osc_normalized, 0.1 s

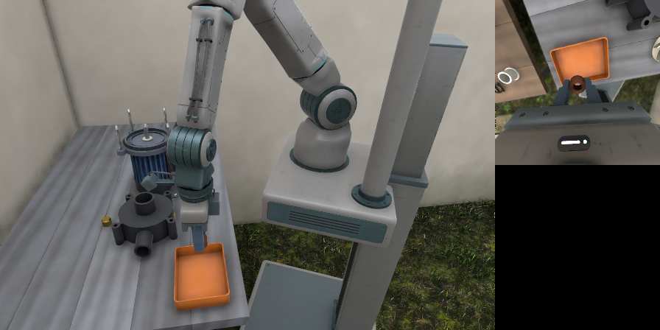R 267 359 904, -1 0 -100, 33 -94 0, 29. Base. Camera 33 814 1401, 24 -82 -52, -96 -29 2

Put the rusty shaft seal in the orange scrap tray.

[-0.006, 0.004, -0.064, 0.000, 0.000, 0.000, 0.65, 0.000, 0.000, 0.000]
